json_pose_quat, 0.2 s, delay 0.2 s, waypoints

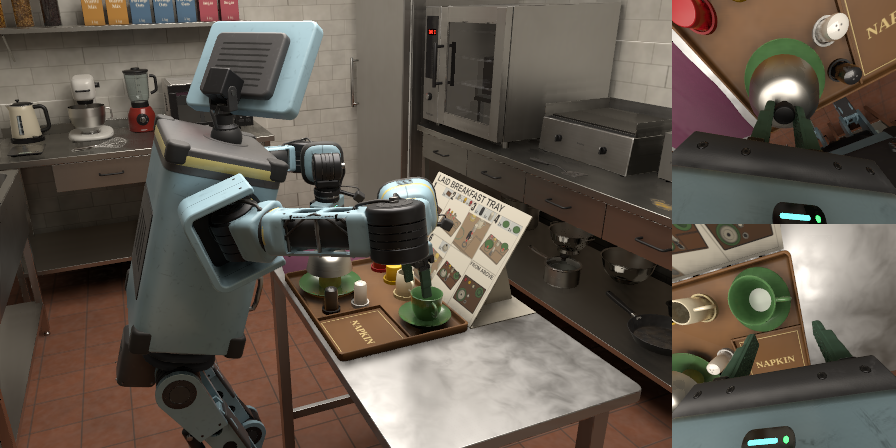R 428 -243 136, 16 0 -99, 0 -100 0, 76. L 319 52 143, -1 -1 -100, -71 -71 1, 27. Base. Camera -142 -1288 742, 32 88 -36, 94 -35 -3
{"right": {"position": [0.428, -0.243, 0.136], "rotation": [0.002, 0.997, 0.001, 0.083], "gripper": 0.076}, "left": {"position": [0.319, 0.052, 0.143], "rotation": [0.004, 0.924, -0.383, -0.003], "gripper": 0.027}, "base": [0.000, 0.000, 0.000]}

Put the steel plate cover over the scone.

{"left": {"position": [0.319, 0.051, 0.135], "rotation": [-0.002, 0.923, -0.384, 0.001], "gripper": 0.012}}
